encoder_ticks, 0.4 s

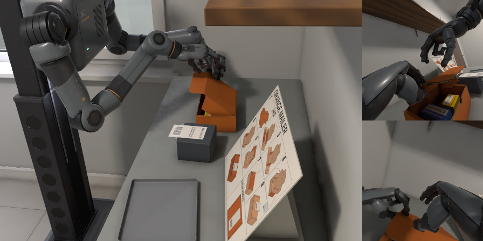R joints 12 2 -57 111 -32 -67 66, 488 132 197, 37 36 -86, 92 1 40, 52, tips 16 13 123, 27 81 124, 6 81 124, -13 40 67. L joints -7 33 3 108 108 -54 -50, 509 186 129, 21 -74 -63, -63 40 -67, 3, tips 16 -37 122, 25 -58 123, 6 -55 119, -14 -43 56. Torso joints 699. Base. Camera 674 -1239 778, -18 84 -50, 98 18 -5
2184,2073,1405,3311,1690,1281,2794,52,16,13,123,27,81,124,6,81,124,-13,40,67,1971,2419,2081,3277,3280,1436,1478,3,16,-37,122,25,-58,123,6,-55,119,-14,-43,56,699,0,0,2048

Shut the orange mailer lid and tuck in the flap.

2184,2073,1405,3311,1690,1281,2794,52,16,13,123,26,81,124,6,81,124,-13,41,66,2058,2404,2097,3130,3392,1269,1413,0,16,-55,115,25,-50,121,6,-46,116,-13,-43,56,699,0,0,2048
